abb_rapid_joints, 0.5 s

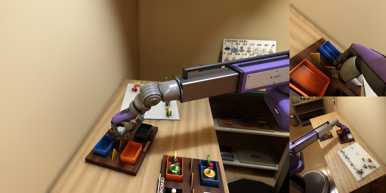R joints -28 85 199 -23 -54 37, 763 327 72, 1 -3 -100, 100 -1 1, 12, tips 15 34 122, 23 61 123, 6 62 123, -8 31 78, -18 32 70. Torso joints 687. Base. Camera 522 957 599, 20 -87 -46, -97 -23 1
MoveAbsJ [-28.0,85.3,199.1,-23.0,-53.9,36.7], vmax, fine, tool0;
g_MoveTo 12.0;
Set_thumb [14.9,34.2,121.9];
Set_index [23.4,60.9,122.5];
Set_middle [5.9,61.6,123.2];
Set_ring [-8.3,31.5,78.3];
Set_little [-18.1,32.5,70.3];
Set_torso [687.4];
Set_base [0.0,0.0,0.0];

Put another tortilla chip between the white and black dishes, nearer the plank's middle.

MoveAbsJ [-19.4,86.6,162.7,-15.5,-51.8,23.9], vmax, fine, tool0;
Set_thumb [15.0,34.0,122.0];
Set_index [23.4,60.7,123.1];
Set_middle [5.9,61.9,123.2];
Set_ring [-8.3,31.4,77.7];
Set_little [-17.8,32.8,70.8];
Set_base [0.0,-0.3,0.0];
